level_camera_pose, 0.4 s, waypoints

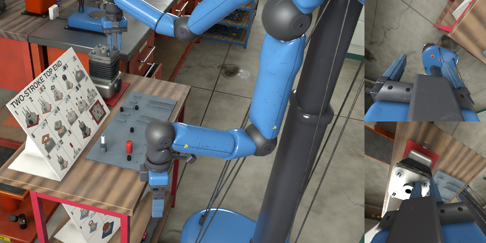R -217 770 1575, 0 100 0, 93 0 37, 23. L -3 835 799, 0 100 0, -13 0 99, 94. Base. Camera 1775, 5 58 81, 100 -8 0
R446692644500600500593500537023 L499709450500600500487500599094 B500500500

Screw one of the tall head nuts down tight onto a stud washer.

R447686637493600502577504563024
